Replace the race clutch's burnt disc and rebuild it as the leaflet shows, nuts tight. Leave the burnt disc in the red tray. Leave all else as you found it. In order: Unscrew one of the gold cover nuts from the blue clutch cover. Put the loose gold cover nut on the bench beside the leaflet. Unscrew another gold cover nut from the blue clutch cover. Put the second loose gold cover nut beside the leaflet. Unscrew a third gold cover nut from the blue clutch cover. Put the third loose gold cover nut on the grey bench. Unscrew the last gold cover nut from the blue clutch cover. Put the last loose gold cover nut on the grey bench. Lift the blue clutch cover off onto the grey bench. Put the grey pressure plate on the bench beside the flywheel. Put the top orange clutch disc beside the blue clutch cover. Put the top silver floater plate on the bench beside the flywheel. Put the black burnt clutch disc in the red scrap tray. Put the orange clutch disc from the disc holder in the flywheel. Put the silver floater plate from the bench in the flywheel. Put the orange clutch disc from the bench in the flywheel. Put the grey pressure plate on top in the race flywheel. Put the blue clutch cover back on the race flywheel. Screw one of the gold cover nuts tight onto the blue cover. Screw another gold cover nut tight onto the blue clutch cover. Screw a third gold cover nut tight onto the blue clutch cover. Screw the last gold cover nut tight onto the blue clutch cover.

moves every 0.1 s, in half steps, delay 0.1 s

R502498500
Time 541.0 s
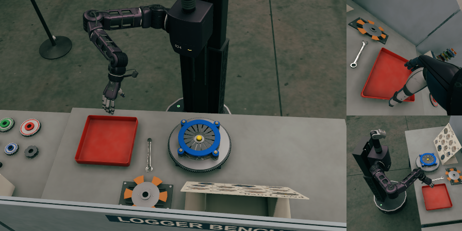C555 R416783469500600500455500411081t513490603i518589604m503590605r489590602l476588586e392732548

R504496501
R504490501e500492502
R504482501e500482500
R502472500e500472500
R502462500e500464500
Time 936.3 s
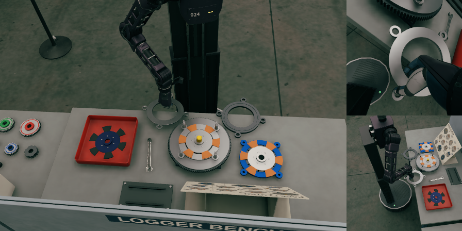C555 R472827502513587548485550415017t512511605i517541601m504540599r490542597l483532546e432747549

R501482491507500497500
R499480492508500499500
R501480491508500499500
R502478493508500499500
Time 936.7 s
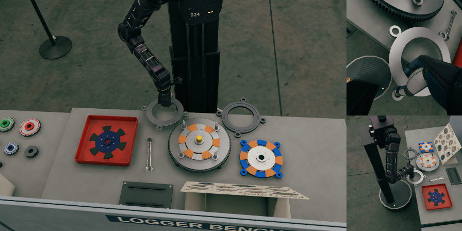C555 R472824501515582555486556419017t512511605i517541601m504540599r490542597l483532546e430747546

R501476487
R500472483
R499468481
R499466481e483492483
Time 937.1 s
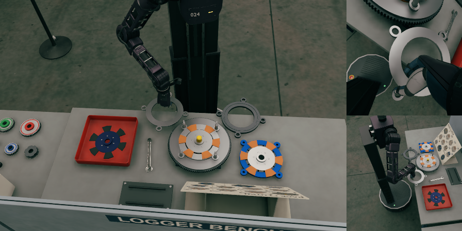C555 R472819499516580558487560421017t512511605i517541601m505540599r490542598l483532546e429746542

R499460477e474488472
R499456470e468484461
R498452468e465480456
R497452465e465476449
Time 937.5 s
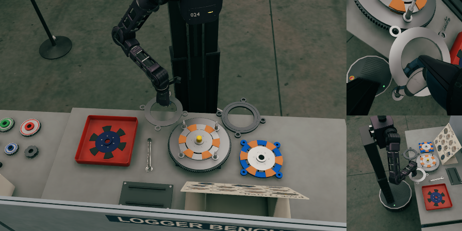C555 R471813494516580558486560421017t512511605i517541601m505540599r490542597l483532546e425745538

R496444457e463472439
R496438446e463466427
R495434438e463458416
R496438441e466454419
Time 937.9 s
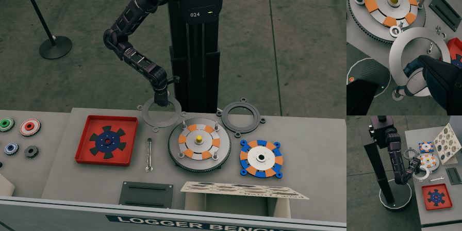C555 R470801484516580558487560421017t512511605i517541601m505541599r490542598l483532546e416738522

R496458463e478466449
R500480485e489484478
hold
hold
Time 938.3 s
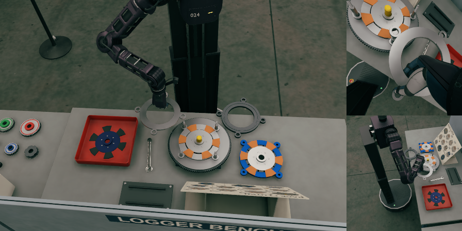C555 R469796480516580558487560421017t512512605i517541601m505541599r490542597l483532546e414734515

hold
hold
B501501500
B502506500
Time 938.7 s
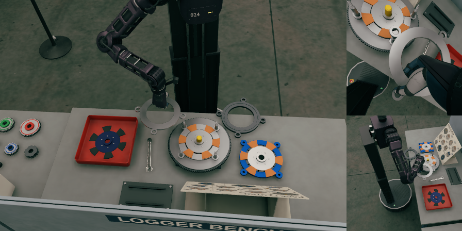C555 R469796480516580558487560421017t512512605i517541601m505541599r490542597l483532546e414734515

B505514500
B508524501
R508494499 B511535501
B514544501
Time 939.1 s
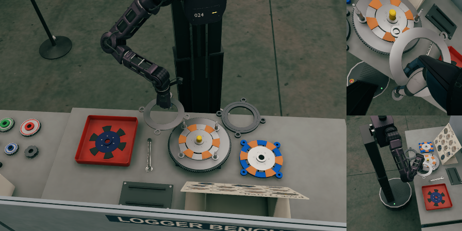C555 R476796479516580558487560421017t512512605i517541601m505541599r490542597l483532546e419734514

B516550501
B518557501
B520561501
B521565501
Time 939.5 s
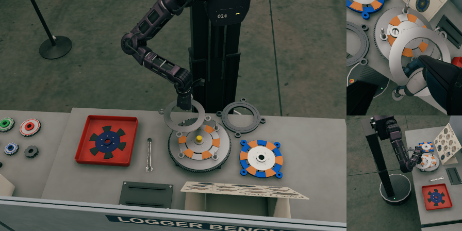C555 R500796475516580558487560421017t512512605i517541601m505541599r490542597l483532546e441734511

B522567501
B522568501
B521567502
B520563502
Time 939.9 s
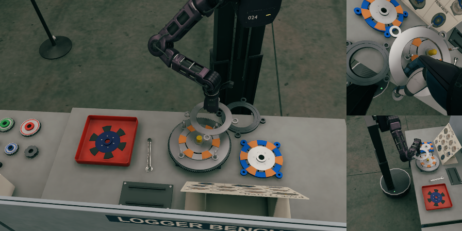C555 R529796470516580558487560421017t512512605i517541601m505541599r490542597l483532546e469734506

B519558501
B517552501
B514546501
B512537501
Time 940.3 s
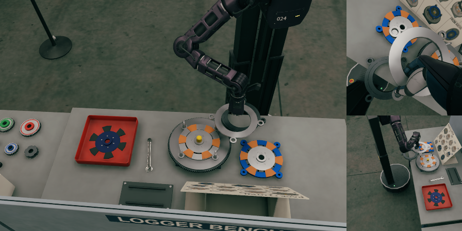C555 R556796465515580558487560421017t512512605i517541601m505541599r490542597l483532546e500734500

B509528500
B506518500
hold
hold
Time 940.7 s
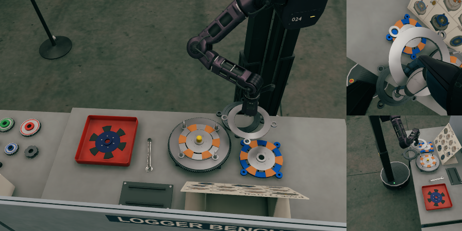C555 R566796464515580558487560421017t512512605i517541601m505541599r490542597l483532546e509734499

hold
hold
hold
hold
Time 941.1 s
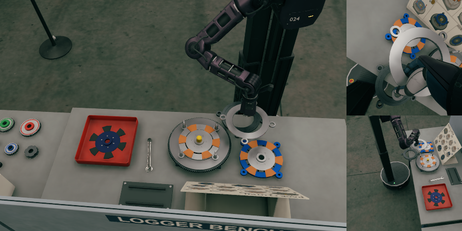C555 R564796464515580558488560421017t512512605i517541601m505541599r490542597l483532546e508734499

hold
hold
hold
R480494497496510501500e480476499
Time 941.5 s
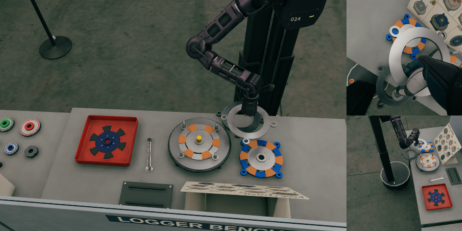C555 R565796464515580558488560421017t512512605i517541601m505541599r490542597l483532546e508734499

R457492493496520501500e463452497
R438490489496528501500e454434496
R436490490496530501500e458436501
R438490489496530501500
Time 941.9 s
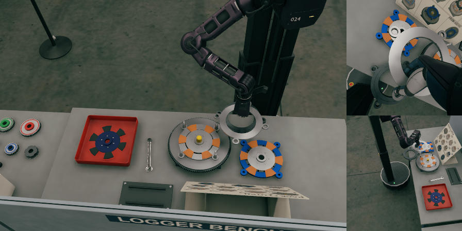C555 R555795462524580555476560424017t512511605i517541601m505541599r490542597l483532546e501724499

R441490490496528501500
R441490490494528502500
R439490491494528502500
R440490488497528503500
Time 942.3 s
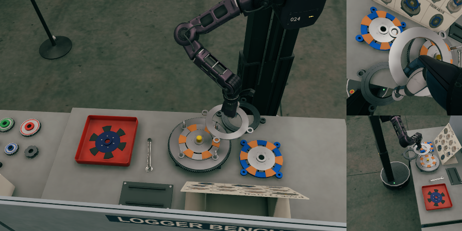C555 R543795460535580549462560430017t512512605i517541601m505541599r490542597l483532546e496714500

R441492484497526503500
R441494473497526503500
R442496464497524503500
R443496457497524503500
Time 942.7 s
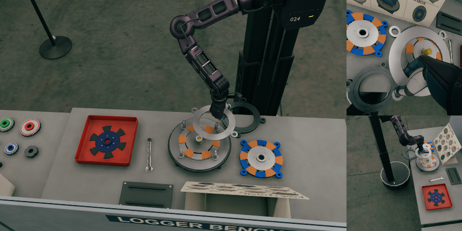C555 R532794456543579543450560438017t512512605i517541601m505541599r490542597l483532546e493708500

R442496454497522503500
R442496454497522503500
R447498456498520505500
R466504472498514505500
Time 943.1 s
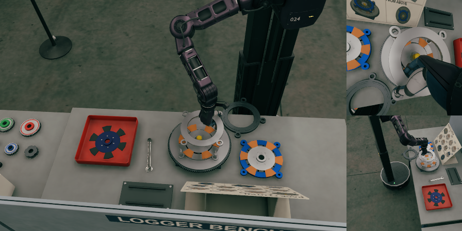C555 R521794447549579536442561446017t512512605i517541601m505541599r490542597l483532546e494708498

R488510490
R500514500
R503514501
R503508501
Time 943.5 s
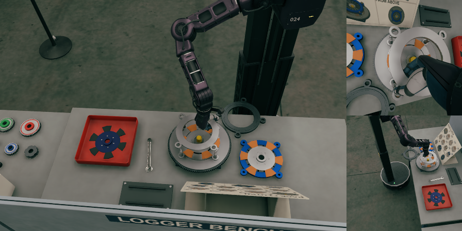C555 R519798445550579535440561447017t512512605i517541601m505541599r490542597l483532546e495712498

hold
hold
hold
hold
hold
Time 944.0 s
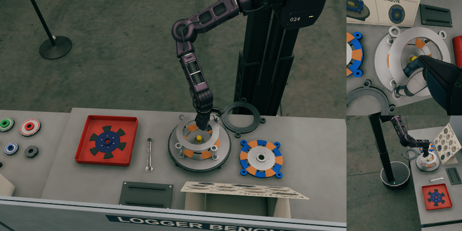C555 R519798445550579535440560447017t512512605i517541601m505541599r490542597l483532546e495713498

R501494502
hold
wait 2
R504496499
R507500497500498504500
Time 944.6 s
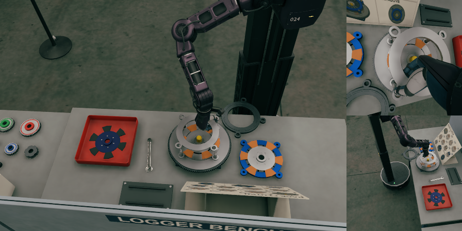C555 R519798446550580535440560447017t512512605i517541601m505541599r490542597l483532546e495712499

R509502495
R509504495
R506506498498500505500
R504508500
